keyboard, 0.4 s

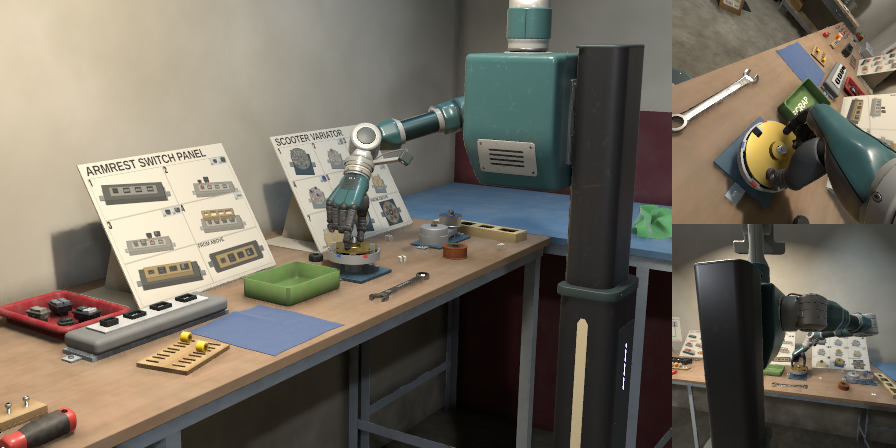R 40 440 1919, 1 100 1, -38 1 -93, 38, tips 16 10 124, 15 84 125, 6 43 74, -10 40 67, -21 39 59. Base. Camera 515, 0 21 98, 100 0 0

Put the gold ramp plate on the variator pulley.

> f1 s1 e1 x1
